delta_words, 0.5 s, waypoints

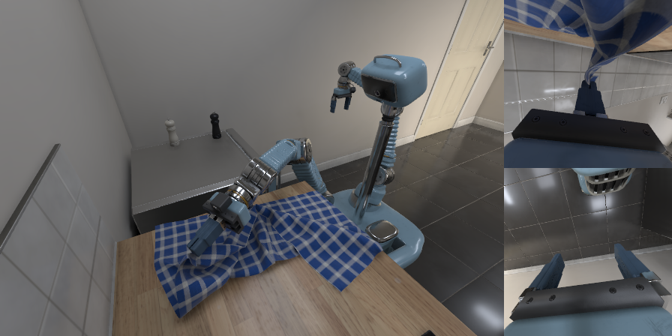R 504 474 1327, 0 100 0, -91 0 -41, 94. L -128 387 300, -59 24 -77, 78 -9 -62, 2. Camera 1405, -2 55 83, 100 4 0

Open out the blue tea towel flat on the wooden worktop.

R right 0 tipaway 0 L left 110 down 37 away 106 tipnear 7 cw 19 tipright 19 open 2
